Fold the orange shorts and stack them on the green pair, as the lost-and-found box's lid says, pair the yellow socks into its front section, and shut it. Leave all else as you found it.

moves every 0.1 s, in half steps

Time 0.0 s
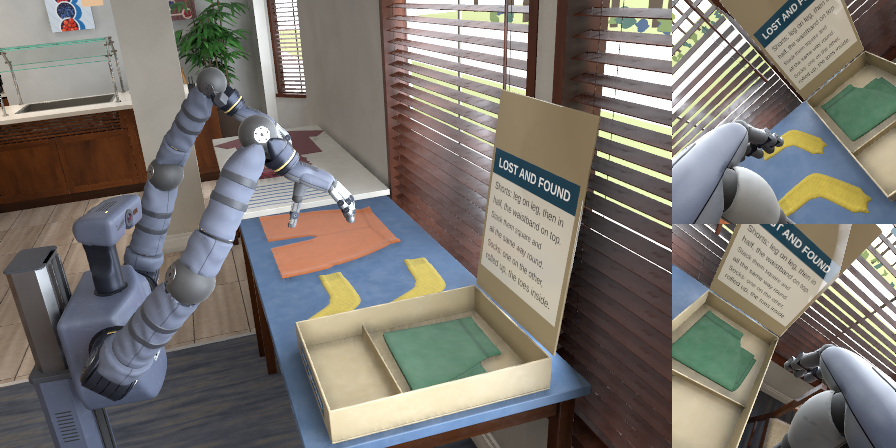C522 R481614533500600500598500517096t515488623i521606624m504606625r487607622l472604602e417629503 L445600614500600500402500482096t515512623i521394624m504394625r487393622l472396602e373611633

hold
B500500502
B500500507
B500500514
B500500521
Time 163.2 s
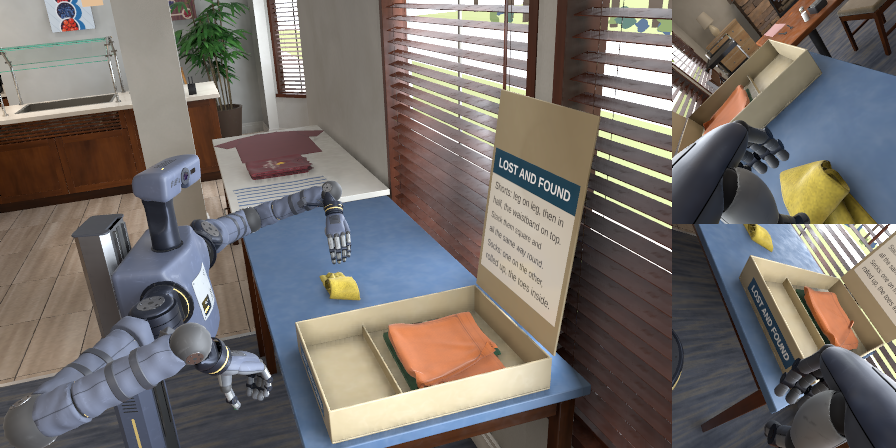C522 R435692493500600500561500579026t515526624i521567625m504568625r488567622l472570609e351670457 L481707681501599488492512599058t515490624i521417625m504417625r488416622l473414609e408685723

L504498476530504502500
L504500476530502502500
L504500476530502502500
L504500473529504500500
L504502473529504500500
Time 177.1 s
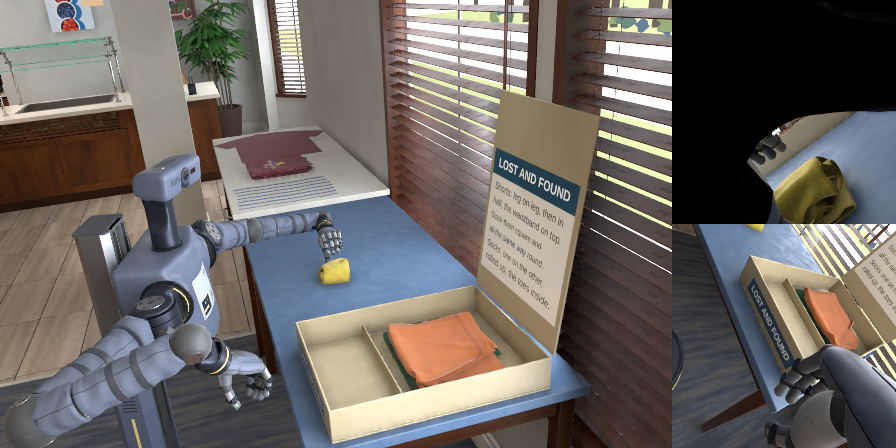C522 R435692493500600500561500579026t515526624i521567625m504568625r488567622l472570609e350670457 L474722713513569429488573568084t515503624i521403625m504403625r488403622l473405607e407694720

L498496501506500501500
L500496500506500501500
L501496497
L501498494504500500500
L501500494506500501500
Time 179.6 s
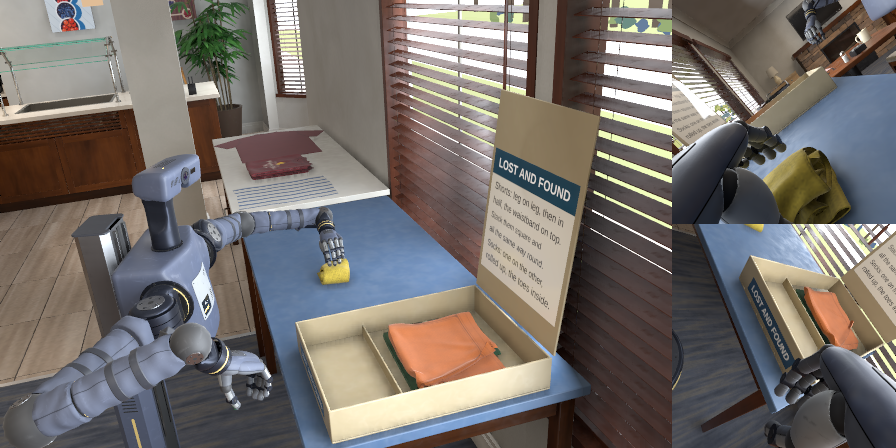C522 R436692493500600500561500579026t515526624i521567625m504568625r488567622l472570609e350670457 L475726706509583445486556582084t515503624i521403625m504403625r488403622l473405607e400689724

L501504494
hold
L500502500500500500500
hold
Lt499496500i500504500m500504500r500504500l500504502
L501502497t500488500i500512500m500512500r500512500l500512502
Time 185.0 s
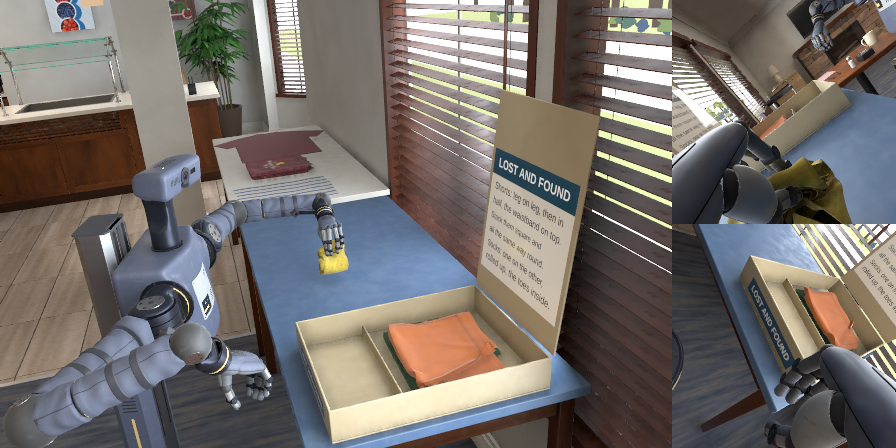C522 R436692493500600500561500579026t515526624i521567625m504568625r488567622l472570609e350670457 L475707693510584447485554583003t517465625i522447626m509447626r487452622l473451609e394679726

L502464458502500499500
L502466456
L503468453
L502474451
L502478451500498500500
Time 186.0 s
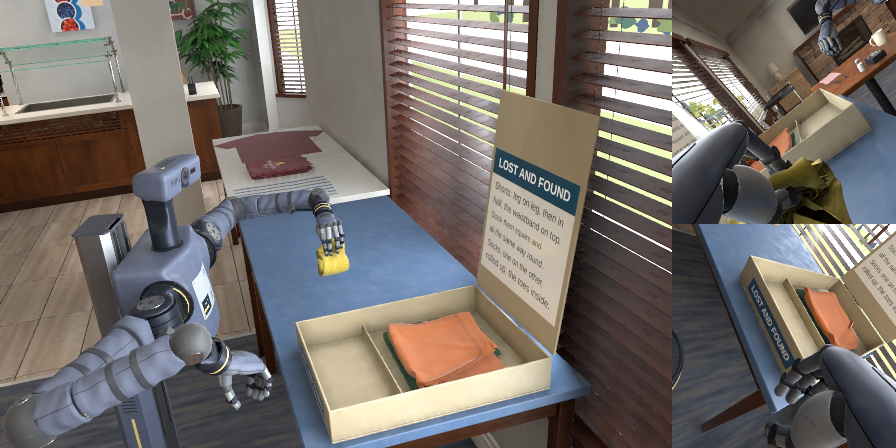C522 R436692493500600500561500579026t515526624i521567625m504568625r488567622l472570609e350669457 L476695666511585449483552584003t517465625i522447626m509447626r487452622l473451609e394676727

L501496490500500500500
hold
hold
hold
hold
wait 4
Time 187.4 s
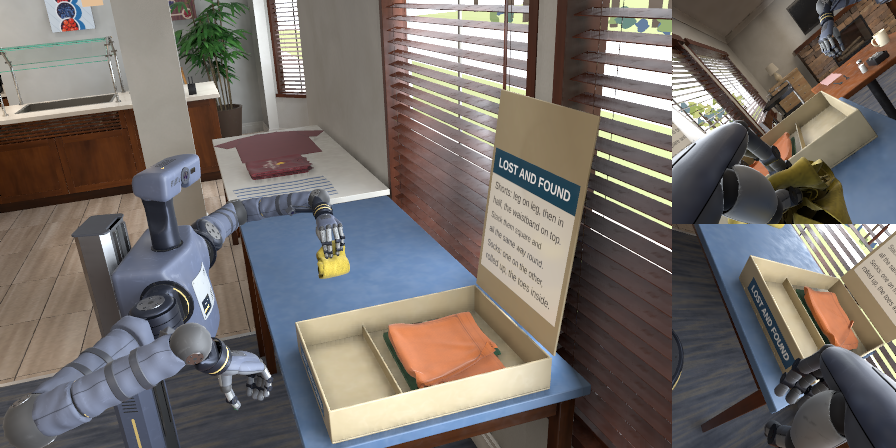C522 R436692493500600500561500579026t515526624i521567625m504568625r488567622l472570609e350669457 L477694660510585449483552584003t517466625i522447626m509447626r487452622l473451609e397679726

L503492460
L502492456
L503492453
L504492450500498500500
L503492446
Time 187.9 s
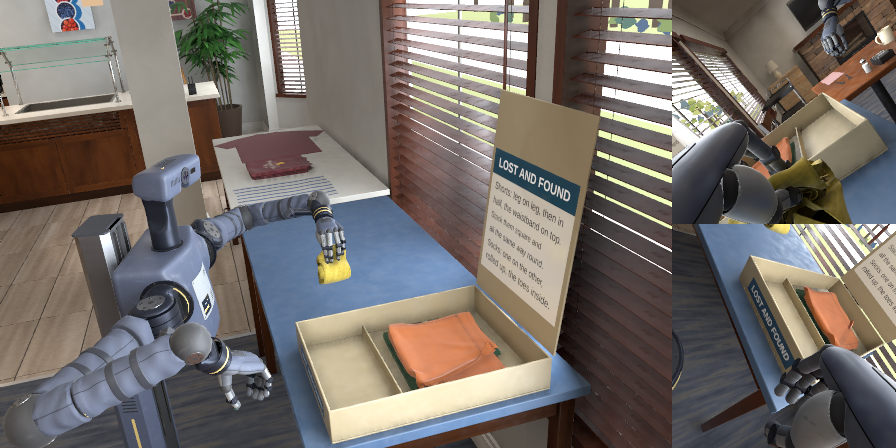C522 R436692493500600500561500579026t515526624i521567625m504568625r488567622l472570609e350669457 L478692646511586450482551584003t517466625i522447626m509447626r487452622l473451609e403683724

L505492445502498499500
L505494442
L506494439500498500500e538514485
L505494437501498502500e542506485
L506496436e546512480
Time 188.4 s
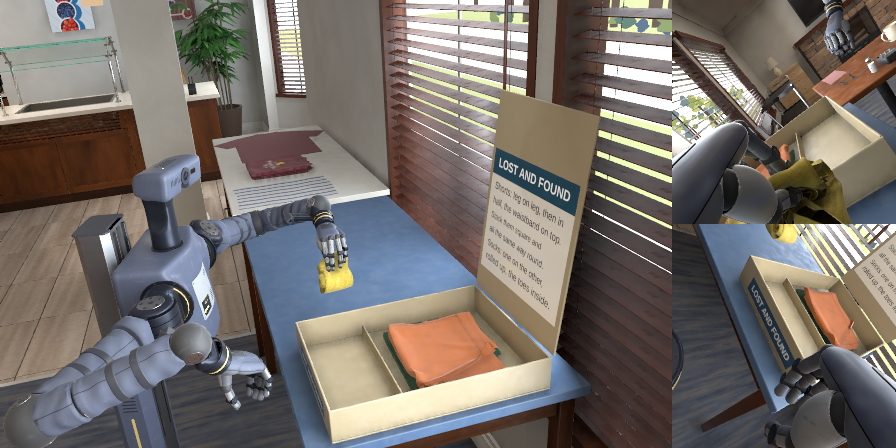C522 R435692493500600500561500579026t515526624i521567625m504568625r488567622l472570609e350670457 L479690629511587452480549585003t517466625i522447626m509447626r487452622l473451609e413688720

L507496434502498499500e549514476
L506498432
L506500432502498499500
L508500431
L508500428501498502500
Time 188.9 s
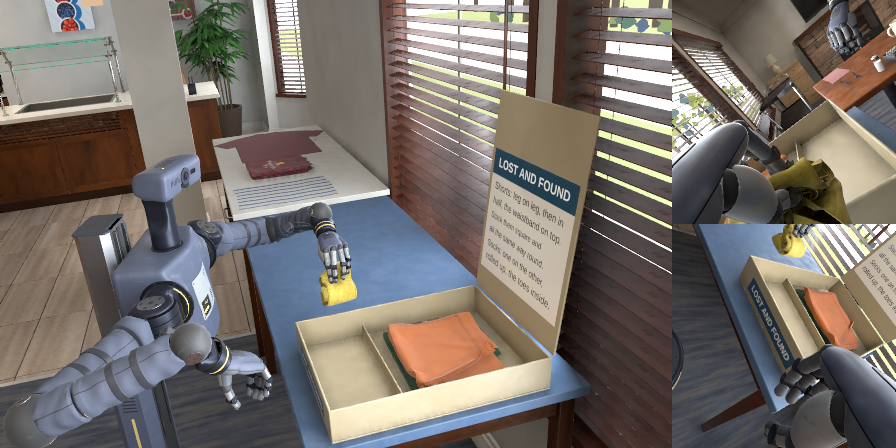C522 R435692493500600500561500579026t515526624i521567625m504568625r488567622l472570609e351670457 L481690612511588453480548585003t517466625i522447626m509447626r487452622l473451609e428691712

L507502426
L509502425502500499500
L509504425502500499500
L509504425503498501500e552494452
L509506425
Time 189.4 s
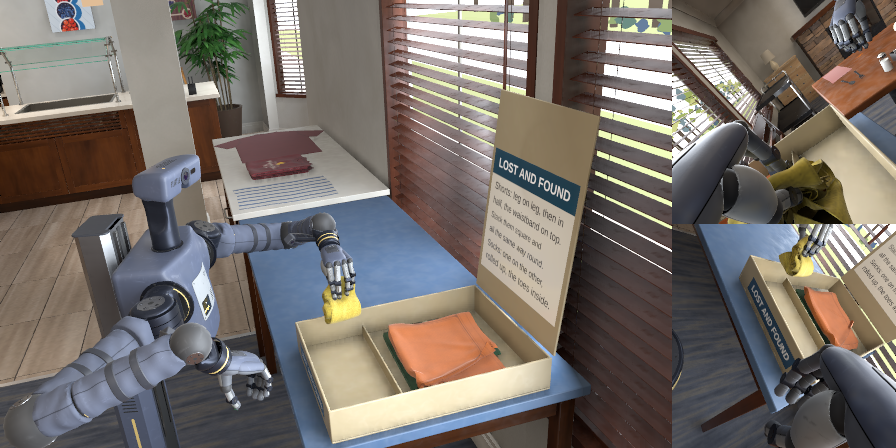C522 R436692493500600500561500579026t515526624i521567625m504568625r488567622l472570609e351670457 L483691589511589456478546586003t517466625i522447626m509447626r487452622l473451609e443692698

L508506428502498499500
L509508430
L509508432503500501500
L509508437
L510510439502498499500
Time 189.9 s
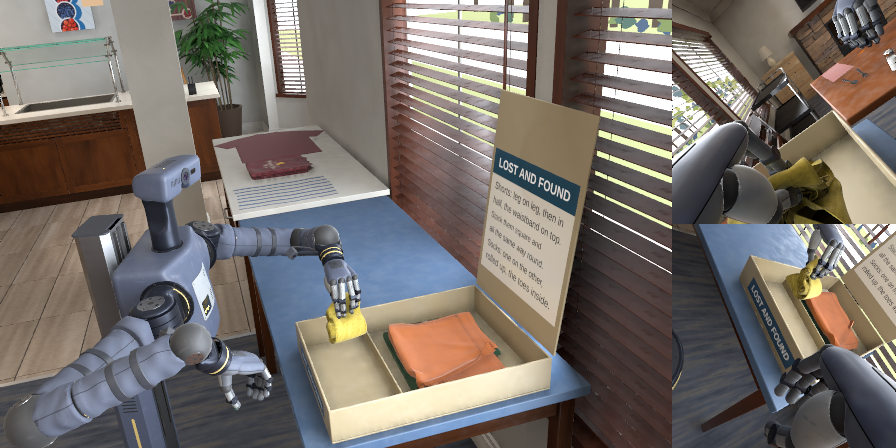C522 R436692493500600500561500579026t515526624i521567625m504568625r488567622l472570609e351670457 L486694570510590457478544587003t517466625i522447626m509448626r487452622l473451609e454692683

L510516439502498499500
L510520439
L509530440
L508540442502500499500
L509544451
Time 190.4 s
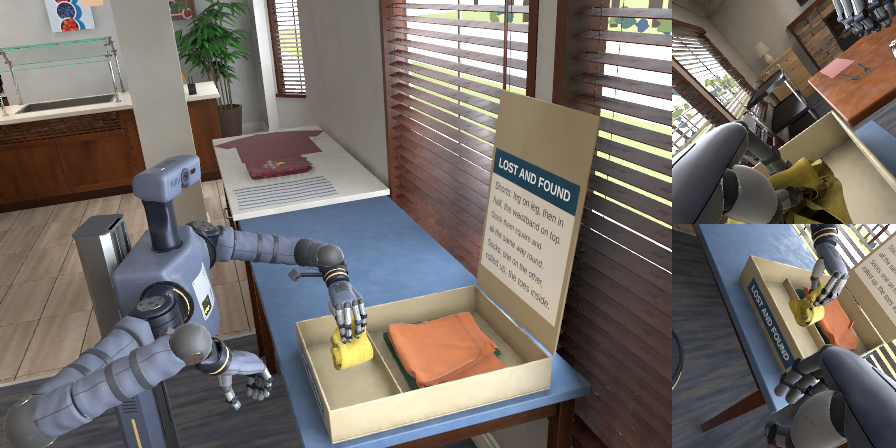C522 R436692493500600500561500579026t515526624i521567625m504568625r488567622l472570609e351670457 L488702553511591459478542588003t517466625i522447626m509448626r487452622l473451609e459695668

L508546461
L504546473500500500500
L502546484
L501548490e494516494
L501548494500498500500
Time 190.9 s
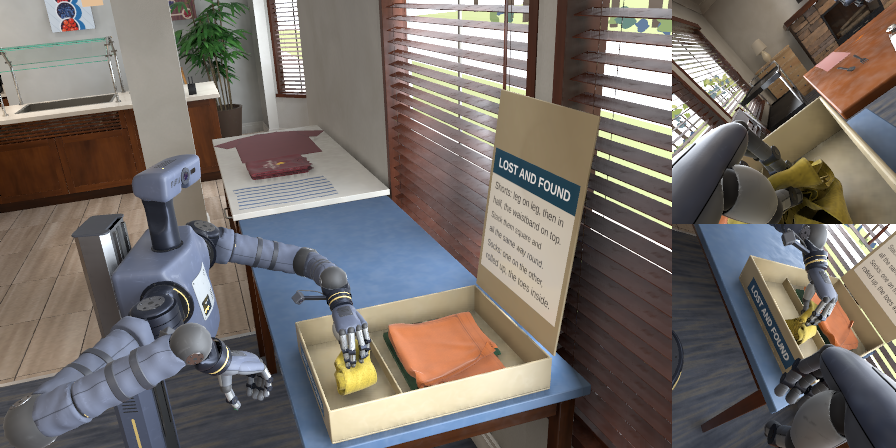C522 R436692493500600500561500579026t515526624i521567625m504568625r488567622l472570609e351670457 L489714547511591459478542588003t517466625i522447626m509448626r487452622l473451609e459700662

L502546499
L499542503
L498536508
L497532514
L495526518
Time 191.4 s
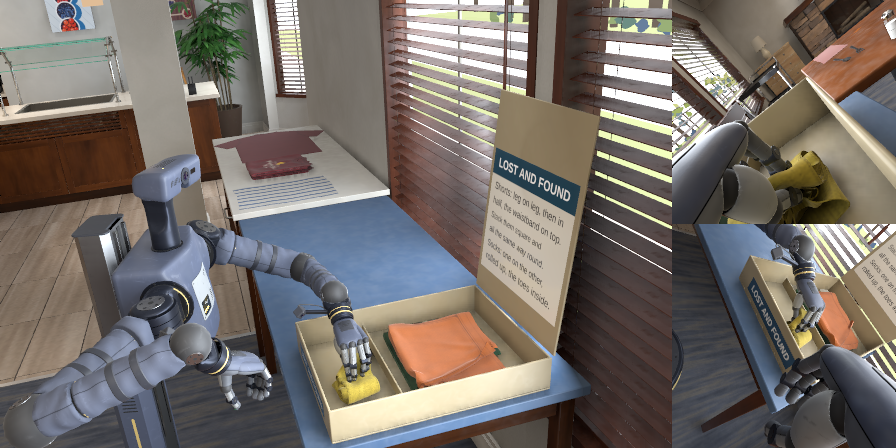C522 R435692493500600500561500579026t515526624i521567625m504568625r488567622l472570609e350670457 L489726549511591459477542588003t517466625i522447626m509448625r487452622l473451609e456706664

L495522518
L498514511
L499508503
hold
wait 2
L499502503i497525488
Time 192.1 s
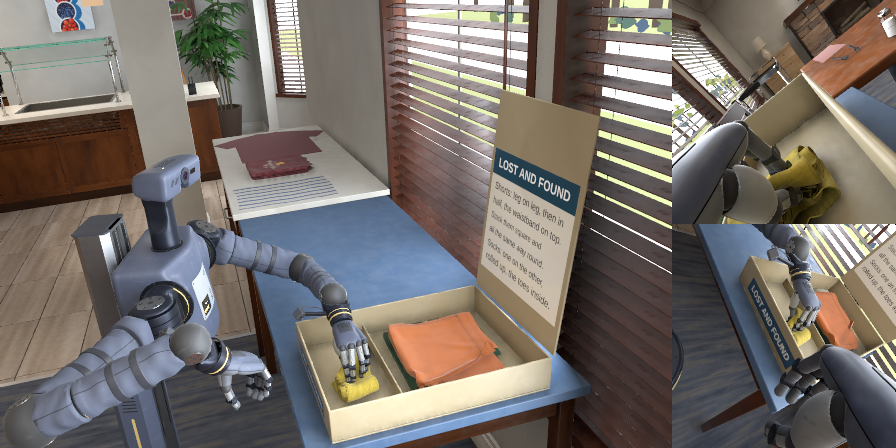C522 R435692493500600500561500579026t515526624i521567625m504568625r488567622l472570609e350670457 L488727551511590459477543588003t517466625i522447626m509448625r487452622l473451609e454707666

L500502504t502469487i498514494m496506497r499492502l497492502
L499500506t499500499i500486502m497486501r499475503l496476503
L499498506t498526500i500467500m498467501r500466501l499463501
L500496504501500502500t498533500i500466498m498467499r500471499l502468498
L500494504t499532499i500472495m497473497r502485498l503483497
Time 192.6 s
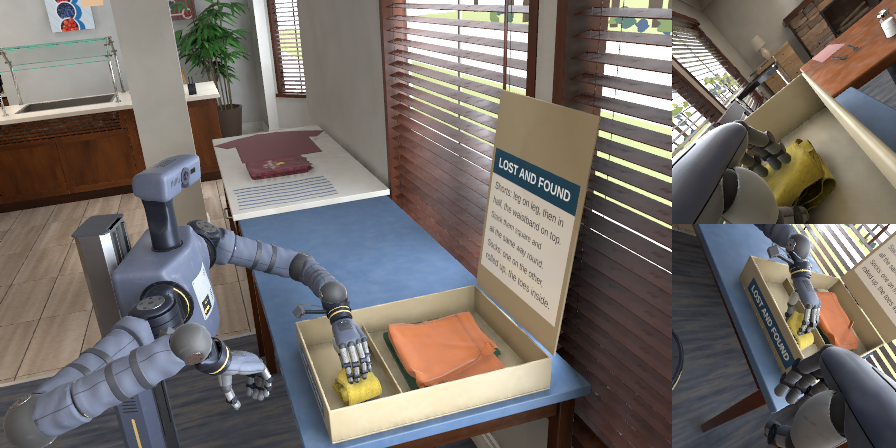C522 R436692493500600500561500579026t515526624i521567625m504568625r488567622l472570609e350670457 L488727552510591460477542588059t515490625i521415626m505416626r486417623l471414610e454707667

L499494506t500513499i500488497m498489498r501490498l502492497
L499494506t500502500i500498500m500497500
L499494506m501502501l501497499
Li500503501
L498496504m500501500
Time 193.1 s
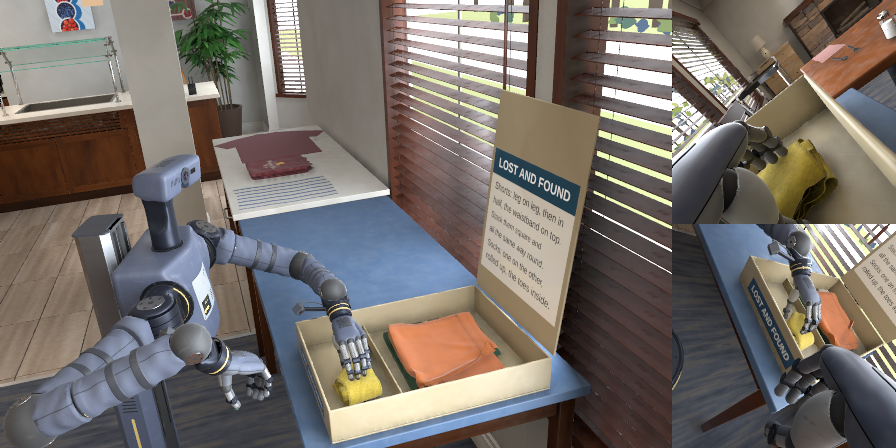C522 R436692493500600500561500579026t515526624i521567625m504568625r488567622l472570609e350670457 L488726553510591460477542588070t515496625i521410625m504411625r487410622l472408608e454706669

L499494506
L499494506
L498494504
L498496504
L500496504
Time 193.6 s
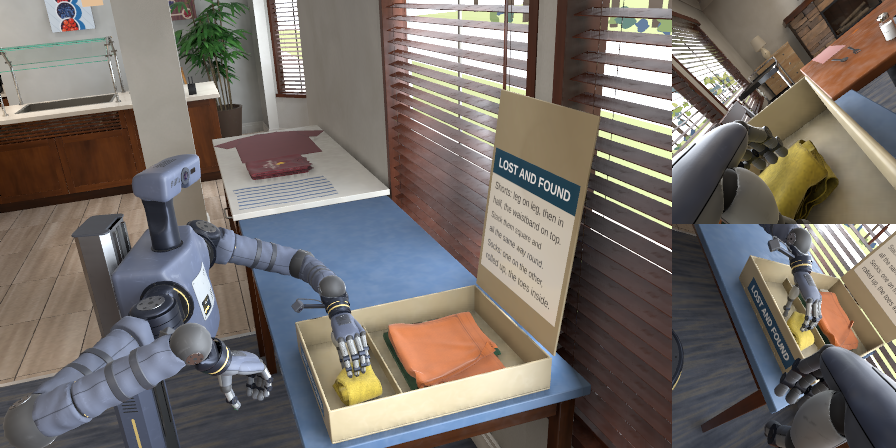C522 R436692493500600500561500579026t515526624i521567625m504568625r488567622l472570609e350670457 L488724555510591460477542588070t515496625i521411625m504411625r487410622l472408608e454706670

L500496504
L499494506
L499494506
L499494506
L499484506
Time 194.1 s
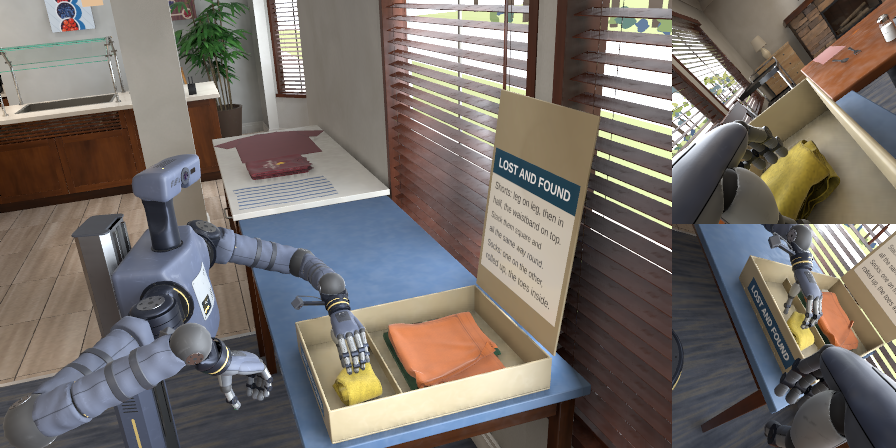C522 R436692493500600500561500579026t515526624i521567625m504568625r488567622l472570609e350670457 L487722556510591460477542588070t515496625i521411625m504411625r487410622l472408608e454705671

L499474506
L499466506
L499464506
L498462508
L499462510500498500500
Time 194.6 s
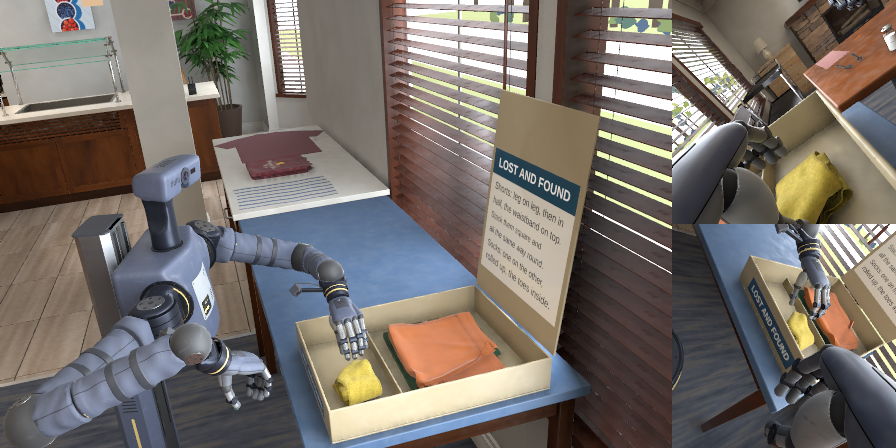C522 R436692493500600500561500579026t515526624i521567625m504568625r488567622l472570609e350670457 L487713558511591460477542588070t515496625i521411625m504411625r487410622l472408608e455701672

L500460512
L501460513500496500500
L500464514
L501466513500496500500
L503470515
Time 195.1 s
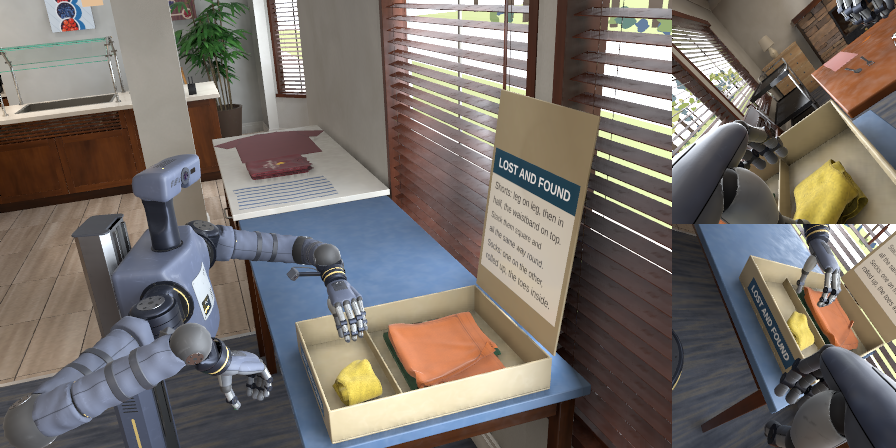C522 R435692493500600500561500579026t515526624i521567625m504568625r488567622l472570609e350670457 L488703562512591460474542587070t515496625i521411625m504411625r487410622l472408608e457696675

L503472515500498500500
hold
L501496502
L500500500
hold
L499498503500498500500t500498499i500505500m500504500r500504500l500504501
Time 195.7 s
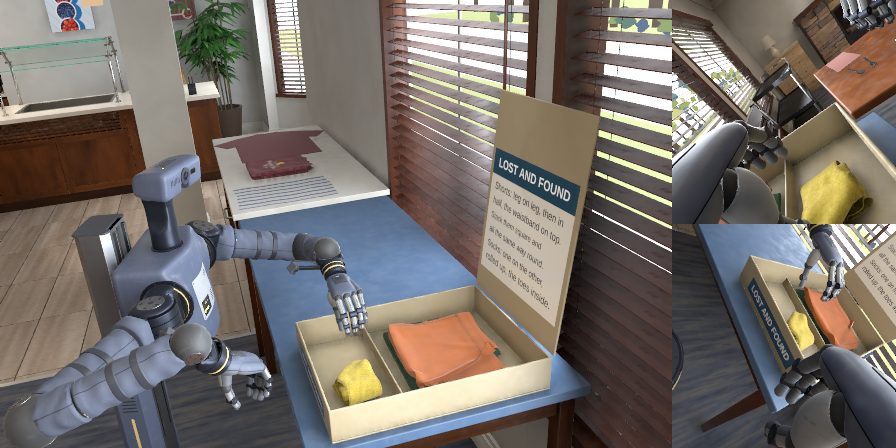C522 R436692493500600500561500579026t515526624i521567625m504568625r488567622l472570609e350670457 L488700563512591460473542587070t515496625i521411625m504411625r487410622l472408608e457694676

L504492509497496502500t500490499i500513500m500512500r500512500l500512501
L508486516491492504500t500490500m500512500r500512500l500512500
L510482522487490506500t500495500i500505500m500505500r500505500l500504500
L512478526485488507500t500496500i500502500m500503500r500503500l500502500
L513476527485488507500t500497500m500502500l500501500
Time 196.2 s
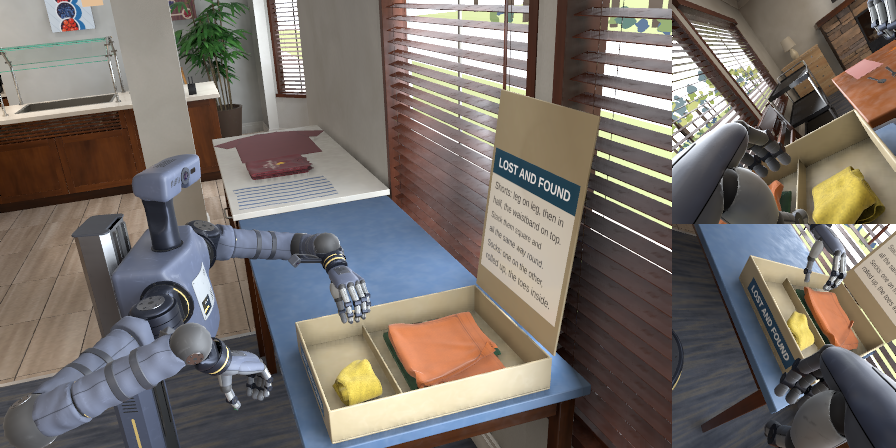C522 R436692493500600500561500579026t515526624i521567625m504568625r488567622l472570609e350670457 L490695568512587452463549579049t515486624i521423625m504422625r487422622l473420609e454695680

L514478529485488507500t500496500
L514476529484486508500t500493500i500505500m500502500
L518474531482486509500t500499500i500501500m500501500
L519474533482486509500e483502525
L520472535481484507500t500502500i500498500m500499500
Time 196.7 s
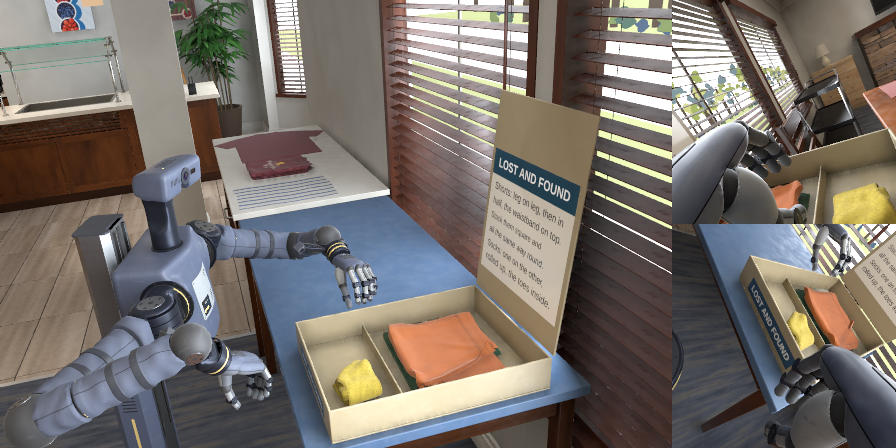C522 R436692493500600500561500579026t515526624i521567625m504568625r488567622l472570609e350670457 L495688576512579440449557565043t515482624i521425625m504424625r487423622l473421609e449697687

L520470535479482509500
L521472536480482510500
L524470537479484511500
L526470536478482510500
L527470538478480510500
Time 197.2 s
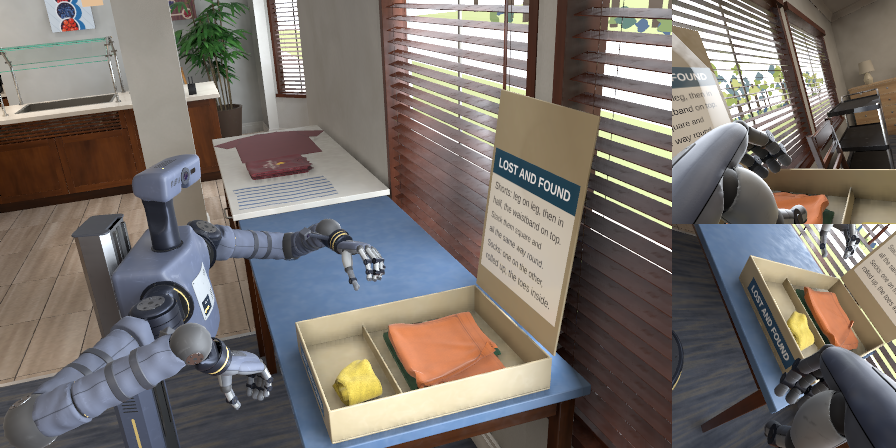C522 R436692493500600500561500579026t515526624i521567625m504568625r488567622l472570609e350670457 L501680585516568429435562545044t515483624i521424625m504423625r487423622l473421609e444700693

L527470538478482510500
L528470536476482511500
L529472538477480512500
L531472537477480512500
L533472536476480511500
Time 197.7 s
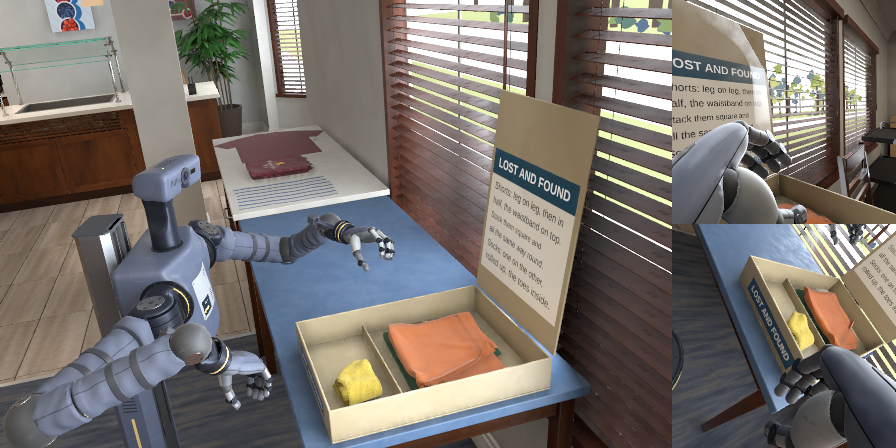C522 R435692493500600500561500579026t515526624i521567625m504568625r488567622l472570609e351670457 L511670596524552418422560515044t515483624i521424625m504423625r487423622l473421609e441704694

L533470536476478511500
L533472536474478512500
L534472535474480512500
L537474535476480511500
L538474533476480511500
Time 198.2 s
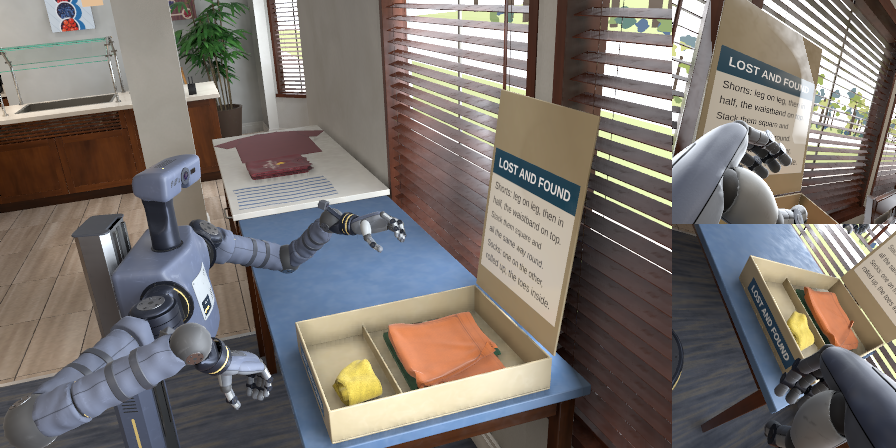C522 R435692493500600500561500579026t515526624i521567625m504568625r488567622l472570609e351670457 L520662605535536414416553488044t515483624i521424625m504423625r487423622l473421609e441709690

L538476533476480511500
L538474533476480511500
L539474532477480512500
L541476531477480512500
L540476529478480510500
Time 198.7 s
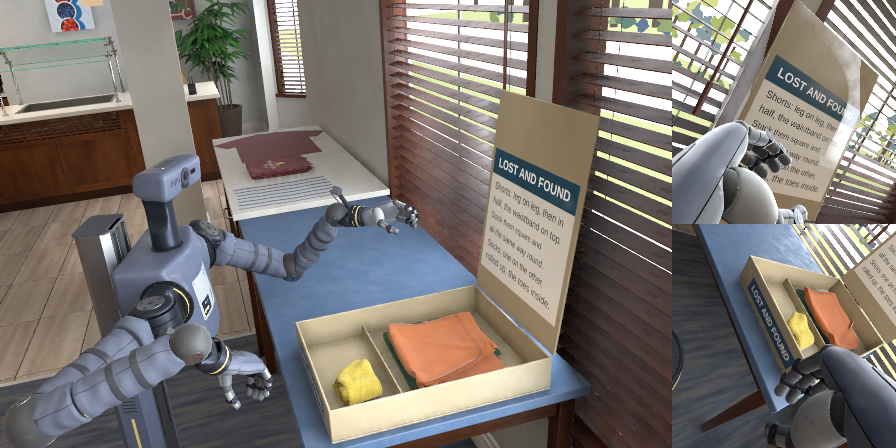C522 R435692493500600500561500579026t515526624i521567625m504568625r488567622l472570609e351670457 L533654615549520415416535460044t515483624i521424625m504423625r487423622l473421609e445713681

L540478529478480510500
L540478529478480510500
L539480527478480510500e522492467
L540480524479482511500e523488469
L540480524480484510500
